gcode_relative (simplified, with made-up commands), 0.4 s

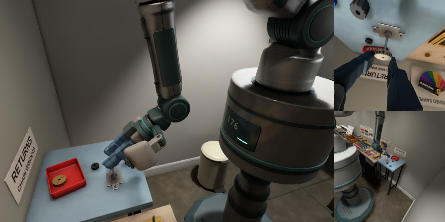R 554 -73 88, 75 -7 -65, 14 99 6, 36. Base. Camera 580 373 496, -36 -80 -49, -92 40 3

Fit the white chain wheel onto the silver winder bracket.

G91 G1 X3.1 Y-0.8 Z0.1 A0.0 B0.0 C0.0 S30.6
